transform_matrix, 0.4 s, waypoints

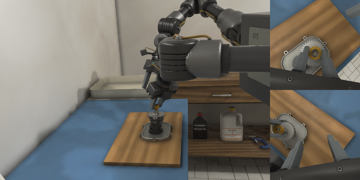R 442 -388 169, 41 29 -86, 57 -82 0, 54. L 434 -263 129, 23 -49 -84, -91 -41 0, 26. Camera 572 786 511, -5 -96 -28, -99 8 -8
right matrix: 0.709 0.573 0.411 0.442 0.495 -0.819 0.289 -0.388 0.502 -0.001 -0.865 0.169; gripper: 0.054
left matrix: 0.347 -0.910 0.226 0.434 -0.765 -0.414 -0.494 -0.263 0.543 -0.001 -0.839 0.129; gripper: 0.026

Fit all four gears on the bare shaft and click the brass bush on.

right matrix: 0.709 0.574 0.411 0.442 0.495 -0.819 0.289 -0.388 0.502 -0.001 -0.865 0.169
left matrix: 0.346 -0.910 0.226 0.434 -0.764 -0.414 -0.495 -0.264 0.544 -0.001 -0.839 0.118; gripper: 0.001
